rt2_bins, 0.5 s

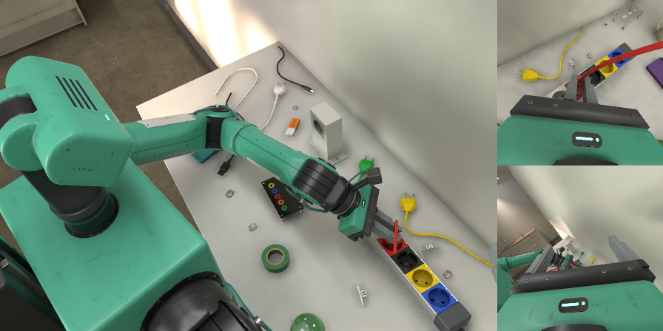R 453 -451 360, 65 76 -7, 71 -64 -30, 110. L 496 -208 81, 40 -63 -67, -85 -53 0, 12. Camera 62 -488 944, 30 57 -76, 76 -63 -17

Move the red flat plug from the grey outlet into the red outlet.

0 128 128 128 128 128 128 0 127 129 120 126 128 128 255
